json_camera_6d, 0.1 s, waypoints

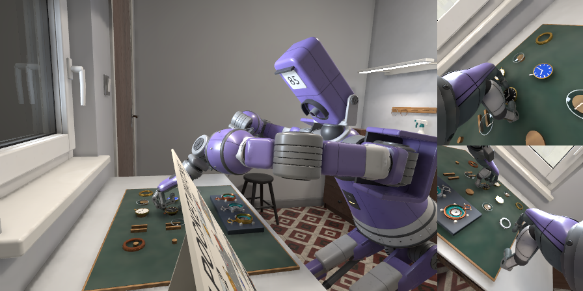R -2 101 1007, -3 99 15, -92 3 -38, 29, tips 16 17 107, 16 77 108, 6 43 74, -10 40 66. L -143 201 769, -3 99 15, 100 2 5, 22, tips 16 -21 107, 17 -71 108, 6 -45 64, -10 -42 57. Base. Camera 1114, 3 -99 -15
{"right": {"position": [-0.002, 0.101, 1.007], "rotation": [0.382, 0.151, -0.912, -0.924, 0.031, -0.382], "gripper": 0.029, "thumb": [0.016, 0.017, 0.107], "index": [0.016, 0.077, 0.108], "middle": [0.006, 0.043, 0.074], "ring": [-0.010, 0.040, 0.066]}, "left": {"position": [-0.143, 0.201, 0.769], "rotation": [-0.045, -0.152, 0.987, 0.999, 0.023, 0.049], "gripper": 0.022, "thumb": [0.016, -0.021, 0.107], "index": [0.017, -0.071, 0.108], "middle": [0.006, -0.045, 0.064], "ring": [-0.010, -0.042, 0.057]}, "base": [0.000, 0.000, 0.000]}

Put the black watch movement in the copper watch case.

{"right": {"position": [-0.002, 0.101, 1.008], "rotation": [0.386, 0.155, -0.909, -0.922, 0.033, -0.386], "gripper": 0.029, "thumb": [0.016, 0.017, 0.107], "index": [0.016, 0.076, 0.107], "middle": [0.006, 0.044, 0.074], "ring": [-0.010, 0.040, 0.066]}, "left": {"position": [-0.144, 0.202, 0.769], "rotation": [-0.036, -0.153, 0.988, 0.999, 0.022, 0.040], "gripper": 0.007, "thumb": [0.017, -0.032, 0.104], "index": [0.018, -0.061, 0.105], "middle": [0.006, -0.045, 0.063], "ring": [-0.010, -0.043, 0.057]}, "base": [0.000, 0.001, 0.000]}
